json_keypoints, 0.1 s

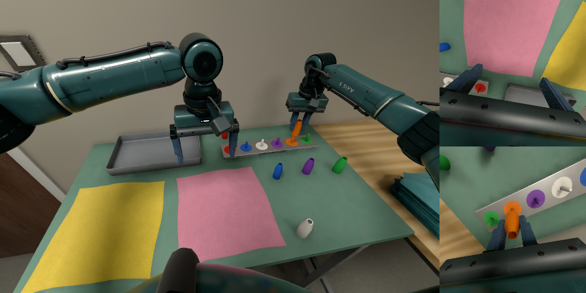R 575 -378 83, 1 1 -100, 21 98 1, 26. L 415 -38 160, 0 0 -100, 0 100 0, 110. Base. Head -10 41. Camera 112 -15 448, 74 -13 -66, -18 -98 0
{"right": {"points": [573.9, -379.5, 202.9, 570.2, -400.4, 82.6, 579.8, -355.6, 83.3]}, "left": {"points": [414.8, -37.9, 280.2, 414.8, 27.1, 160.2, 414.8, -102.9, 160.2]}, "base": [0.0, 0.0, 0.000], "head": [-0.178, 0.721]}

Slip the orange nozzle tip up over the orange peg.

{"right": {"points": [574.8, -379.7, 191.9, 571.8, -397.6, 71.7, 580.2, -358.8, 72.2]}}
